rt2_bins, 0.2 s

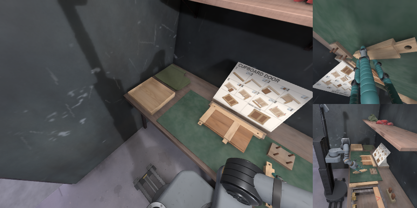R 452 -172 862, 67 17 -73, -70 -18 -69, 48. Base. Camera -8 221 1590, 43 43 -80, 71 -71 0

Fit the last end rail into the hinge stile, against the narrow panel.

0 128 128 133 128 128 128 177 128 128 128
